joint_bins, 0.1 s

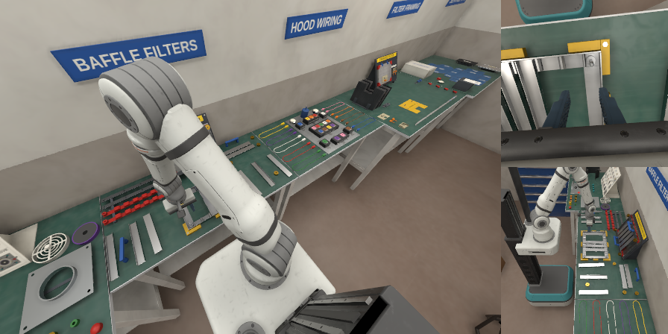R joints -25 31 131 -1 18 27, 411 159 75, 0 -1 -100, 1 100 -1, 40. Torso joints 543. Base. Camera -13 107 769, 53 -36 -77, -56 -83 0

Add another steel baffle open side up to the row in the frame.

117 132 121 128 131 139 93 128 128 128 128
